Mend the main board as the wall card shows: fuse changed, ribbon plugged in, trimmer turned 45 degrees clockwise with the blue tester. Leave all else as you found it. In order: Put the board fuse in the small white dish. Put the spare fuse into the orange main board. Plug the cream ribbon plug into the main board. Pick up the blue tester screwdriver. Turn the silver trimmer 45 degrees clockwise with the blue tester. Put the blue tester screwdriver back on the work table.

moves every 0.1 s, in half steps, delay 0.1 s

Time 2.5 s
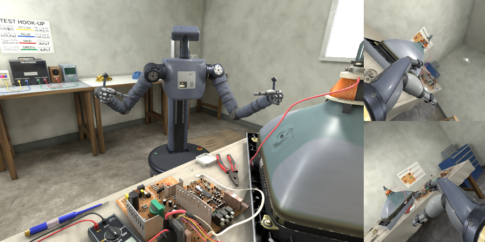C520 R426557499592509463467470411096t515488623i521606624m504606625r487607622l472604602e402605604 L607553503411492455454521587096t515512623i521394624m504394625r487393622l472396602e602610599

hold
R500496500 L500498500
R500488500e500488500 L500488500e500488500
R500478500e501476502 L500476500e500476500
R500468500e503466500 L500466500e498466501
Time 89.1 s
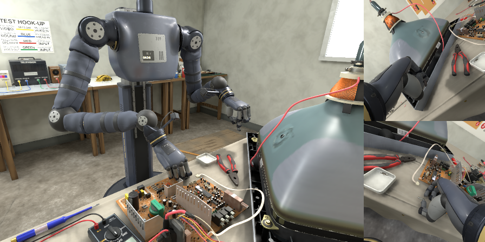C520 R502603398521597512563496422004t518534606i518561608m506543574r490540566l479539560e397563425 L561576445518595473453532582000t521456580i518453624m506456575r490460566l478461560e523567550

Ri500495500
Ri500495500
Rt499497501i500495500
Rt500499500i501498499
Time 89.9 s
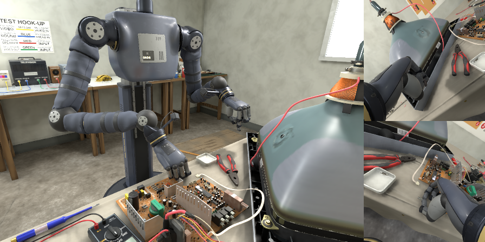C520 R502603398521597512563496422000t518537606i520552607m507544572r490540564l479539558e397563425 L561576445518595473453532582000t521456580i518453624m506456575r490460566l478461560e523567550

Rt500502499i500498499m500500497r500500497
Rm500500497l500501498
R500494500t500503499i500497498m500500497r500501498l500501498
R500482500t500502499i500498499
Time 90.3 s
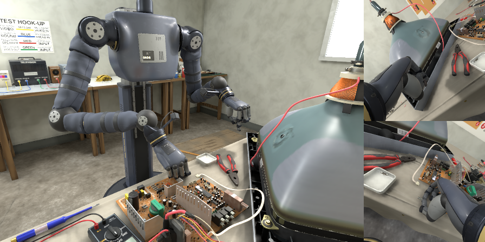C520 R502603398521597512563496422000t518537606i519552608m507544569r491540561l479539555e397563425 L561576445518595473453532582000t521456580i518453624m506456575r490460566l478461560e523567550

R496468498500502497500m500500499
R489462496499502496500m500500501r499501500
R474456493497504490500l500500501
R456448487492508484500
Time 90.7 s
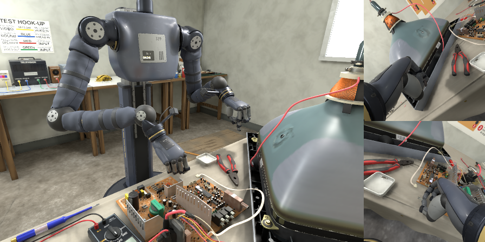C520 R501597397523597512562495422000t518537606i519552608m507544567r490541559l479540554e395562424 L561576445518595473453532582000t521456580i518453624m506456575r490460566l478461560e523567550

R440450475489510478500
R430464457490510475500
R424480443488510473500
R424490436488510473500t500503499m500500499e414452522
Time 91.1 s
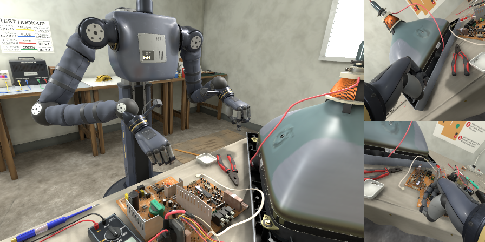C520 R490587391537593503555481419000t518537606i519552608m507544568r490542560l478540555e380557427 L561576445518595473453532582000t521456580i518453624m506456575r490460566l478461560e523567550

R424496433490510475500i500497498r500500499l500501499
R426498429491510476500t501504498i501497498m500501498r500501498l500501498
R434504427492508481500i501496498m500501498
R445514424494506489500m500500497r500501498l500501498
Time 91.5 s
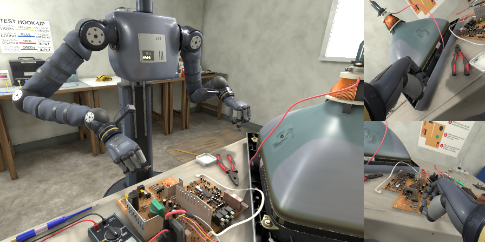C520 R474585377554584493544465417000t518537606i519552608m507544567r490542559l478541554e364547432 L561576445518595473453532582000t521456580i518453624m506456575r490460566l478461560e523567550

R460522430496504495500t500505498m500500497r500501498
R474522444
R486526465
R497530484t500503498i500497498
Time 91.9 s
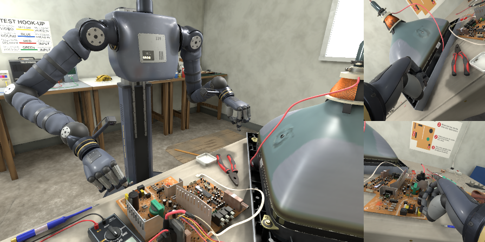C520 R465589362558581490540461417000t518537606i519552608m507544563r490543557l478542552e361543429 L561576445518595473453532582000t521456580i518453624m506456575r490460566l478461560e523567550

R505532496t500502499i500498499m500500502r500499501l501499501
R507528502m500500503r500499502l501499502
R504522502m500500504r500499503
Rl501499502
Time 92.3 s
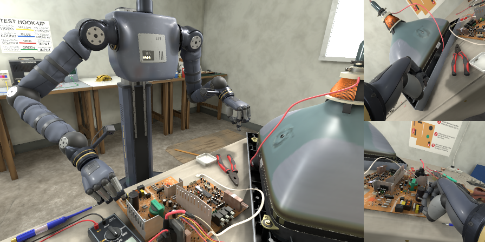C520 R466595360558581489540460417000t518537606i519552608m507544564r490542558l478541552e364546428 L561576445518595473453532582000t521456580i518453624m506456575r490460566l478461560e523567550

hold
hold
hold
R500504500
R500506500
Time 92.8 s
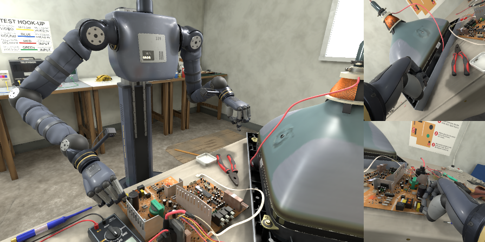C520 R466597360558581489540460417000t518537606i519552608m507544567r490542560l479540554e365546429 L561576445518595473453532582000t521456580i518453624m506456575r490460566l478461560e523567550

hold
hold
hold
R501504502
R501510502
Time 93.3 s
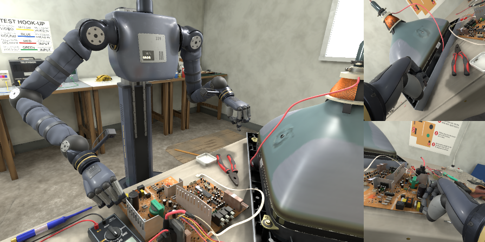C520 R466598360558581489540460417000t518537606i519552608m507544567r490542560l479540554e365547429 L561576445518595473453532582000t521456580i518453624m506456575r490460566l478461560e523567550

hold
hold
hold
Rt500501499i500499499
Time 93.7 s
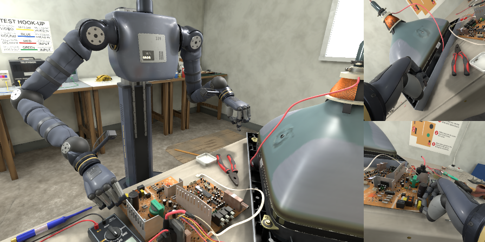C520 R466599360558581489540460417000t518537606i519552608m507544567r490542560l479540554e366547429 L561576445518595473453532582000t521456580i518453624m506456575r490460566l478461560e523567550

Rt500501500i500499500
Rt500498500i500502500
Rt500497500i500503500
Rt500496500i499504500
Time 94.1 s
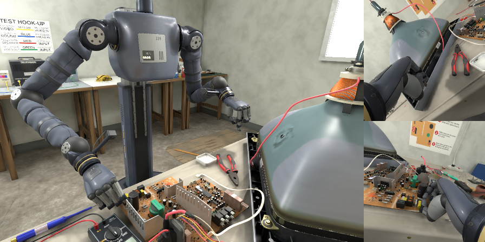C520 R466599360558581489540460417000t518536606i519553608m507544567r490542560l479540554e366547429 L561576445518595473453532582000t521456580i518453624m506456575r490460566l478461560e523567550

Rt500498500i499506500m500500502r500500502l500500502
hold
hold
Rr500499501
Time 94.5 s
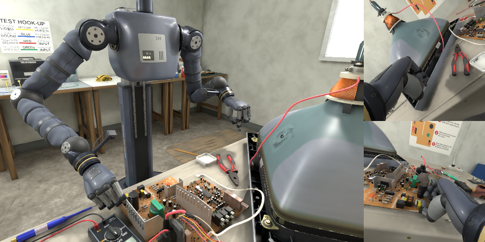C520 R466599360558581489540461417002t518535606i518559608m507544569r490542562l479540556e365547429 L561576445518595473453532582000t521456580i518453624m506456575r490460566l478461560e523567550

hold
Rt500499501
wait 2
R497492500
R495484497
R492472494t500501500m500500502r500500501l500499501
R492462494r500500502l500500501
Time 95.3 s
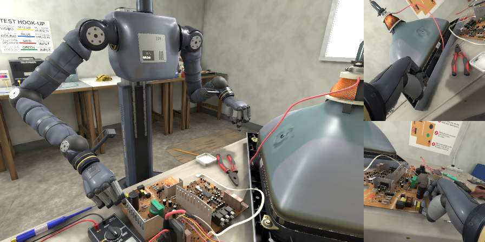C520 R465597360558581489540461417003t518534607i518559608m507544569r490541562l479540556e365546429 L561576445518595473453532582000t521456580i518453624m506456575r490460566l478461560e523567550

R492460496496504508500i500499500l500499502
R494462502491508518500m499500502r500500502l500500502
R498466510488512523500r500500502e503514519
R497472513485516526500m500500502l501500501e511524522
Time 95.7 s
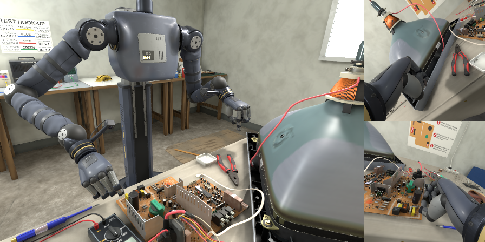C520 R463589359553584485540461417002t518535607i518559608m507544571r490541564l478539558e362544429 L561576445518595473453532582000t521456580i518453624m506456575r490460566l478461560e523567550

R499476511483516527500m500500502e518530522
R499478511485516528500e524530516
R500480513488516526500e526528512
R502482512488514523500m500500501
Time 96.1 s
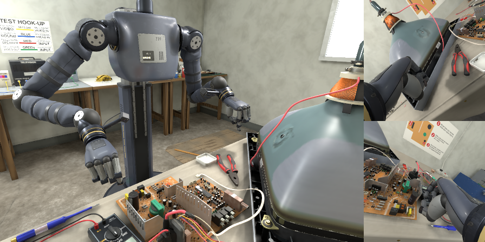C520 R462584361533590470538459417001t518535607i518559608m506544573r490541566l479539559e365549433 L561576445518595473453532582000t521456580i518453624m506456575r490460566l478461560e523567550

R501486507490510516500
R499490506493506511500
R500496503497504505500
hold
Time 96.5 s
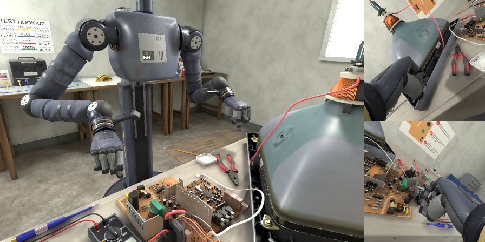C520 R462581363519591462537458417001t518535607i518559608m506544574r490541566l479539559e369553434 L561576445518595473453532582000t521456580i518453624m506456575r490460566l478461560e523567550

R500500500
hold
Ri500501500
Rt512504502i499507503m500499504r500499501
Rt533520499i498536511m498509530r500497515l500498505
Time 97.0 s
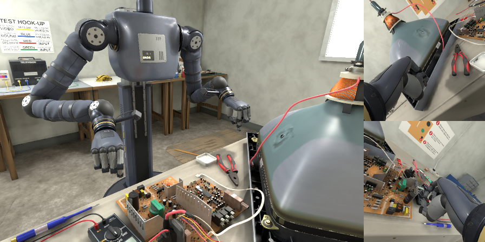C520 R461581363518591461536458417001t518535607i518559608m506544574r490541566l479539559e370554435 L561576445518595473453532582000t521456580i518453624m506456575r490460566l478461560e523567550

Rt544537489i502566502m496551551r496523547l497506528
Rt535550475i507572486m498596532r492575549l488540544
Rt510551467i508549479m500596501r492605514l477575526
Rt494537474i508521485l481574502
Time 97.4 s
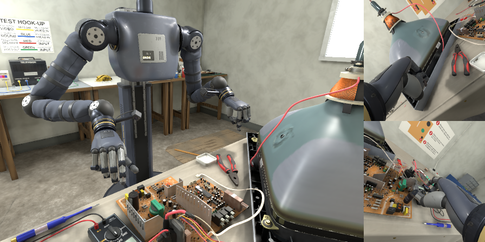C520 R461581363518591461536458417023t563567600i519621614m502589626r487560613l477545588e370554435 L561576445518595473453532582000t521456580i518453624m506456575r490460566l478461560e523567550

Rt487521486i504503497m501523483r500530486l495548484
Rt493505497i499488511m500501499r501503498l500515489
Rt496487509i491460526m499457519r501478513l502499500
Rt491471513i490430526m500410505r504430510l507460515
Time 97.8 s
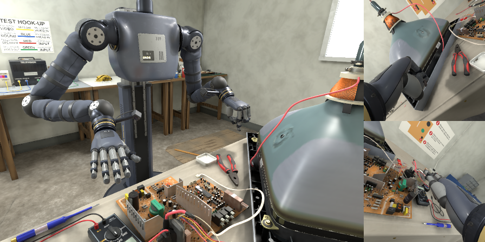C520 R461581363518591461536458417025t556604574i526638602m504649606r483638605l459619590e370554435 L561576445518595473453532582000t521456580i518453624m506456575r490460566l478461560e523567550

Rt480458510i494424514m502404468r507406476l515426497
Rt470455498i500443501m503439454r506427451l516428469
Rt476467494i502473496r504469453l506458457
Rt485480495i501491498r501496478l504489473
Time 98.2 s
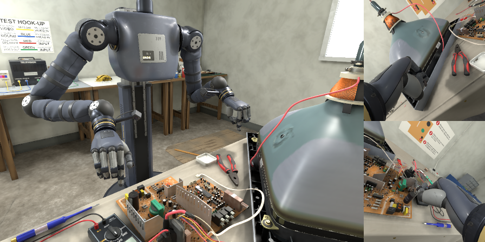C520 R461581363518591461536458417000t537565586i516558627m506547589r489544589l472549590e370554435 L561576445518595473453532582000t521456580i518453624m506456575r490460566l478461560e523567550

Ri500497499m500499494r500500493l504500493
R502504499t497499499i500498499l502501496
R510520500t499499499i500499500m500500496
R517538502t499499499
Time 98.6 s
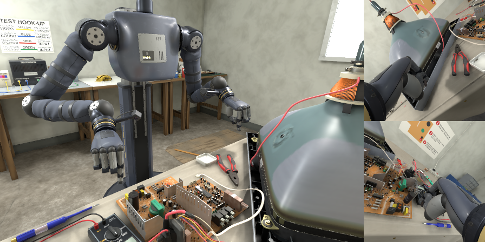C520 R462581363518591461536458417000t522545581i517548625m506544576r490540566l477538562e370554435 L561576445518595473453532582000t521456580i518453624m506456575r490460566l478461560e523567550

R520546502
R520546502t499500500
R513538500
R506530501
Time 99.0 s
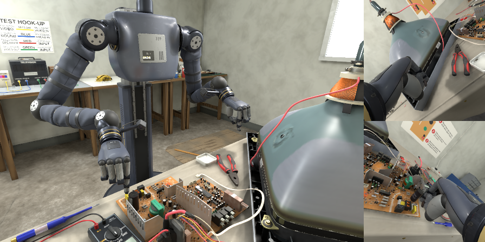C520 R465590363517591461536458417000t521544580i517548625m506544574r490540566l478539559e375558438 L561576445518595473453532582000t521456580i518453624m506456575r490460566l478461560e523567550

R500518500
hold
hold
hold
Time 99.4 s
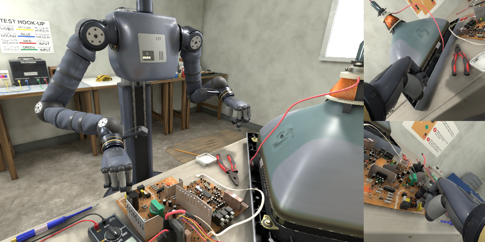C520 R466594363518591461536458417000t521544580i517548625m506544574r490540566l478539559e377560439 L561576445518595473453532582000t521456580i518453624m506456575r490460566l478461560e523567550

hold
R500506500
R500514500
R500516500
R498514501
R498516501501500502500e499498498
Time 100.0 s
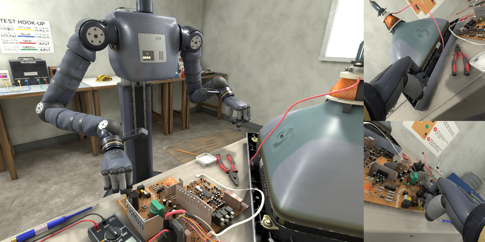C520 R466596363518590461536457417000t521544580i517548625m506544574r490540566l478539559e377560440 L561576445518595473453532582000t521456580i518453624m506456575r490460566l478461560e523567550

R497520500i500499500
R497524500
R496528501
R496528501
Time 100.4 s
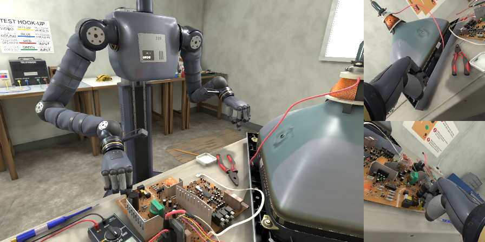C520 R466596363518590461536457418000t521544580i517549625m506544574r490540566l478539559e377560440 L561576445518595473453532582000t521456580i518453624m506456575r490460566l478461560e523567550

hold
Ri500498499
hold
R497524500
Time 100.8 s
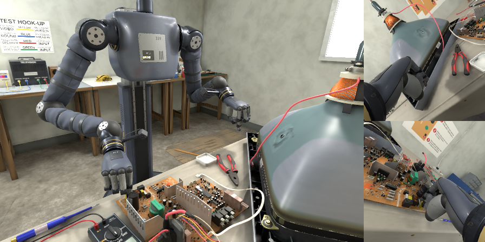C520 R466597363518590460536456418000t521544580i517549625m506544574r490540566l478539559e377560440 L561576445518595473453532582000t521456580i518453624m506456575r490460566l478461560e523567550

R497510500i500498499
R496492501
R497476503503498503500
R497458503503496503500i500499500
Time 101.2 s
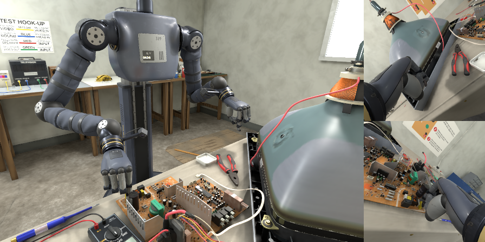C520 R466596363517591462537458417000t521544580i517547624m506544574r490540566l478539559e376560440 L561577445518595473453532582000t521456580i518453624m506456575r490460566l478461560e523567550

R495442509505492503500i500499500
R493436514508486504500i500501501
R493446514509484505500i500502501e461450449
R495460509509488505500
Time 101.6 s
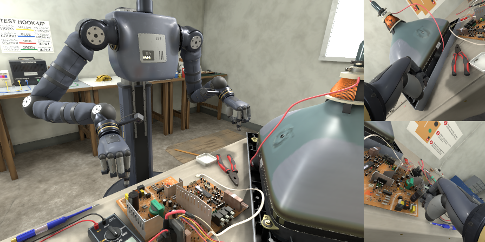C520 R464584365518593467544462419000t521544580i518546624m506544574r490540566l478539559e371554433 L561576445518595473453532582000t521456580i518453624m506456575r490460566l478461560e523567550

R498478507507492502500
hold
R500498500500500500500
hold
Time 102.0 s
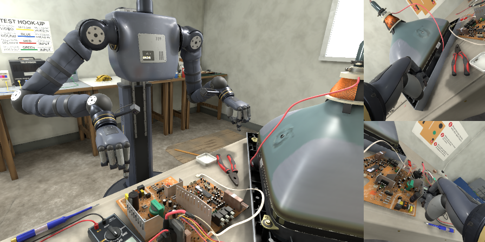C520 R464580367517594471548466419000t521544580i518547624m506544574r490540566l478539559e367548427 L561576445518595473453532582000t521456580i518453624m506456575r490460566l478461560e523567550

hold
Ri499501500
Rt500500508i498509502
Rt498492529i497528504
Rt496467543i498546502
Rt495449535i499548498
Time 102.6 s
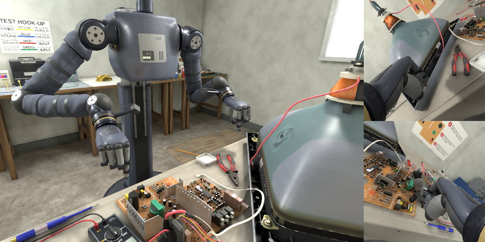C520 R464580367517594471548466419000t520544590i516557627m506544574r490540566l478539559e367548427 L561576445518595473453532582000t521456580i518453624m506456575r490460566l478461560e523567550

Rt497454516i501533495l501500500
Rt498471500
Rt499488497
Ri500501500
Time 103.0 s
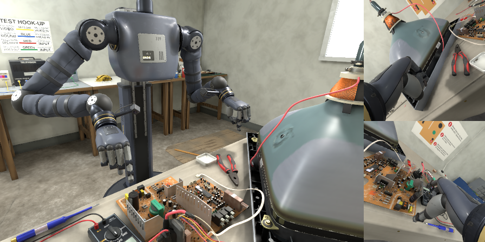C520 R464580367517594471548466419066t516493624i515604624m506544574r490540566l478539559e367548427 L561576445518595473453532582000t521456580i518453624m506456575r490460566l478461560e523567550

hold
R501500502t500505501i499494501
R512502511498500501500t500515502i499488502
R526502522498500504500t501517498i500488501
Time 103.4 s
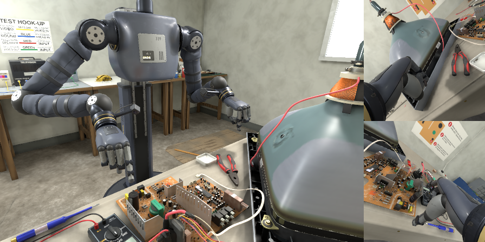C520 R464580367517594471548466419070t515489623i515604624m506544574r490540566l479539559e367548427 L561576445518595473453532582000t521456580i518453624m506456575r490460566l478461560e523567550

R538502533499498508500t500514495i500487494
R543504540499498508500t500511488i500488490
R546504540499498508500t501510485i501487483
R546504540499498508500t501511487i501489487
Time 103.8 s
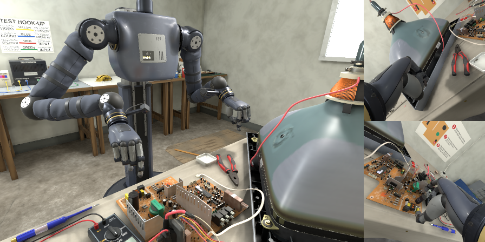C520 R471580373513595470550468420041t515508619i515586620m506544574r490540566l479539559e375554429 L561576445518595473453532582000t521456580i518453624m506456575r490460566l478461560e523567550

R546504540499498508500t501513493i501490493
R544504541499500508500i501490498
R545506538499500508500t501508500i501495500e554524505
R546506537499498508500t500500499i500499499m500500499r500500499l500500499
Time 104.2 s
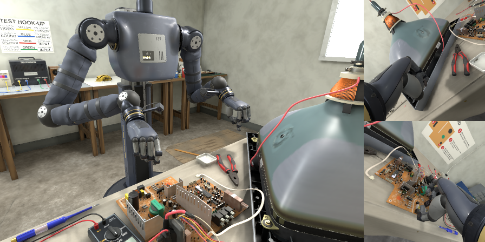C520 R481581382508595470553470421020t516523607i517572608m506544574r490540566l479539559e386562431 L561576445518595473453532582000t521456580i518453624m506456575r490460566l478461560e523567550

R548508533499498508500t500499500i500496500m500499500r501500500l500500501
R551510530499498508500t500501500i500499500
R553514526499498508500t500499499i501496499m500500499l501500500
R553516521499500508500t501504500i501497500m500501500
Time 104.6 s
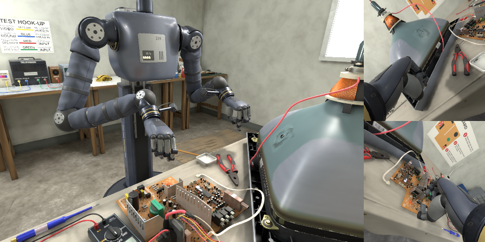C520 R491583389502595469556473421016t517524607i517568608m506543574r491540566l478539560e399566432 L561576445518595473453532582000t521456580i518453624m506456575r490460566l478461560e523567550

R554518518498500507500t500501500i500499500r499500500
R556518514498498507500t500503499i500498499m500500499r499500498l500500499
R554520512499498508500t500503500i499499500m500500501r499500500l500500501
R554520512501498507500t500501500i500498500m500499500l500499500e557502497
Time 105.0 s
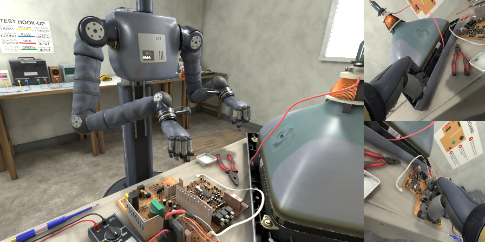C520 R502587393496595468558476422013t517527606i518566607m506544574r490540565l479539559e412569434 L561576445518595473453532582000t521456580i518453624m506456575r490460566l478461560e523567550

R550516510499498506500i500500501m500500501l500500501e550500498
R540514508498500504500t500501500i500499500e543498501
R526508507500500503500i500501500
hold
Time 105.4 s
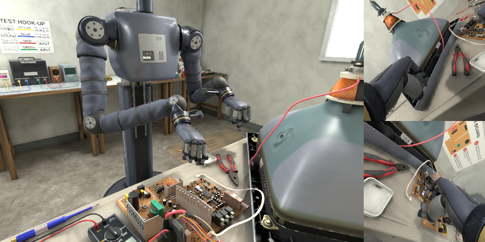C520 R513591395492594467559478423011t517528606i518565608m506544574r490540566l479539560e423569434 L561576445518595473453532582000t521456580i518453624m506456575r490460566l478461560e523567550

R500500500
hold
Ri500499500
hold
